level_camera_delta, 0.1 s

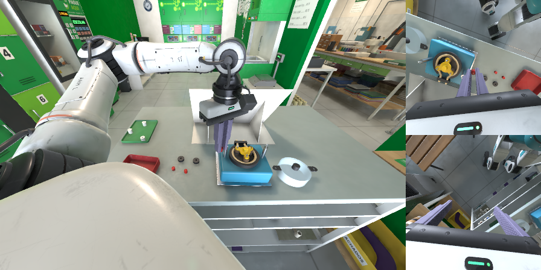R 466 185 -114, 0 100 0, -67 0 74, 128. L 59 307 319, 1 100 1, -88 1 -48, 13. Base. Head 48 39. Camera 1324, 0 63 78, 100 0 0

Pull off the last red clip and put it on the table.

R500500500500500500500 L458529497499494501494 B500500500
